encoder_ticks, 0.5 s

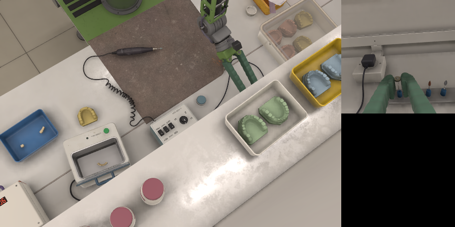R joints -6 74 100 2 -55 -3, 843 67 66, 88 6 -48, 9 -100 4, 13. Torso joints 92. Camera 1013 -530 1356, -22 23 -95, 58 81 6
1984,2886,3181,2071,1427,2016,13,92

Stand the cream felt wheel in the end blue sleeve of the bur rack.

1989,2890,3180,2058,1420,2020,12,92
